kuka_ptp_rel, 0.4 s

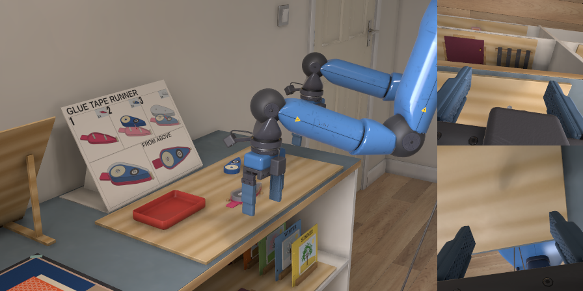R joints -28 22 84 1 -102 -149, 520 25 111, 6 5 -100, -5 -100 -5, 94. L joints 45 9 103 0 -109 133, 369 503 111, 3 2 -100, 4 100 2, 94. Torso joints 741. Base. Camera -264 1502 640, 57 -76 -32, -80 -60 -1

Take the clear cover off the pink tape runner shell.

R: PTP_REL {A1 0.09, A2 -0.25, A3 0.49, A4 0.05, A5 -0.15, A6 -0.07}
L: PTP_REL {A1 -0.04, A2 -0.22, A3 0.49, A4 -0.02, A5 -0.17, A6 0.03}
SET_base({forward 44.5, left 108.7, turn_left -0.30})
